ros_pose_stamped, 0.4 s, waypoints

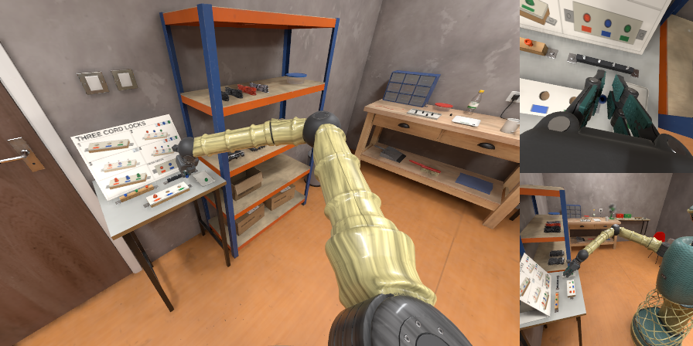R 960 -246 77, 63 2 -78, 2 -100 -1, 15. Camera 120 -54 606, 65 -50 -57, -61 -79 0
pose: {position: {x: 0.9599, y: -0.2457, z: 0.0768}, orientation: {x: -0.942, y: -0.010, z: -0.335, w: 0.007}}
gripper: {position: 0.0152}

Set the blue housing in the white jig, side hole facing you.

pose: {position: {x: 0.9472, y: -0.1931, z: 0.0778}, orientation: {x: -0.933, y: 0.129, z: -0.334, w: -0.046}}
gripper: {position: 0.0106}
